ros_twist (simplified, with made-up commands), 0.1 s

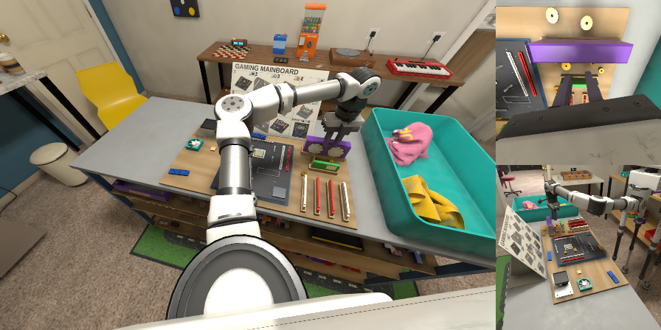R 665 -369 938, 0 0 -100, -12 -99 0, 26. Base. Camera 246 -9 1369, 63 -7 -77, -11 -99 0

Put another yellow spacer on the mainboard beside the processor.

twist: {linear: {x: -0.031, y: -0.092, z: -0.165}, angular: {x: -0.02, y: 0.02, z: -0.42}}
gripper: {position: 0.026}
cmd_vel: {linear: {x: 0.000, y: 0.000}, angular: {z: 0.00}}
